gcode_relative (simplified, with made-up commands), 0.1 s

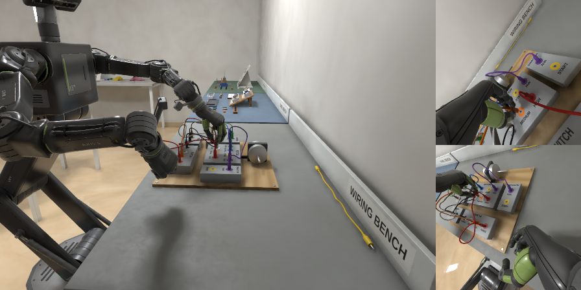R 465 -288 98, -57 65 -50, 78 24 -58, 15, tips 18 26 107, 17 67 108, 6 44 74, -10 40 66, -21 39 59. L 624 -33 83, 9 14 -99, -96 27 -5, 3, tips 16 -38 124, 24 -55 125, 7 -56 126, -10 -42 56, -22 -41 51. Base. Camera 695 -1005 407, -6 94 -33, 100 6 0

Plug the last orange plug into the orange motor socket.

T1 G91 G1 X0.0 Y0.0 Z0.0 A0.0 B0.0 C0.0 S14.8
T2 G91 G1 X-0.5 Y-0.4 Z-3.7 A0.6 B-0.1 C0.0 S0.0
